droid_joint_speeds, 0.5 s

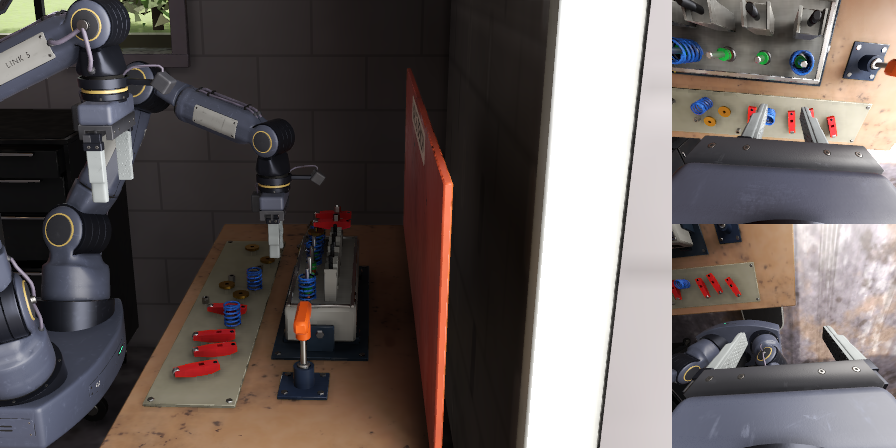R joints -114 15 -118 71 -8 114 -7, 308 -275 437, 0 0 -100, 0 -100 0, 110. L joints -17 29 2 83 -21 75 25, 493 130 191, 0 0 -100, -1 -100 0, 47. Torso joints 587. Base. Camera 672 -1368 738, -4 95 -32, 100 4 -1

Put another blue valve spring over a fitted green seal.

[0.00, 0.00, 0.01, 0.00, 0.00, 0.00, 0.00, 0.00, 0.08, -0.30, -0.06, 0.83, -0.08, -0.54, 0.08, 0.57, 0.000, 0.000, 0.000, 0.000]
